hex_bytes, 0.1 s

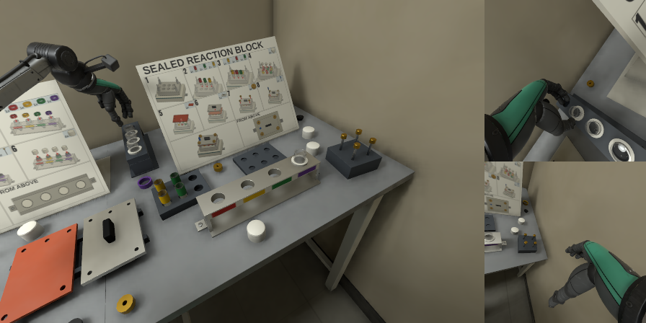R 326 84 233, 0 100 1, 32 0 95, 96, tips 15 -12 123, 21 106 124, 4 106 125, -13 107 122, -28 104 102. L -391 268 572, 0 100 -2, 4 -2 -100, 37, tips 15 -21 124, 24 -73 125, 6 -73 125, -10 -40 66, -22 -39 59. Base. Head 24 27. Camera 390, -6 64 77, 100 10 0

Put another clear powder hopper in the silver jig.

8008008008008008000008008008008008008008008008008008008008008008008008008008008008009E2800800800800800800800800800800800800800800800800800800800800
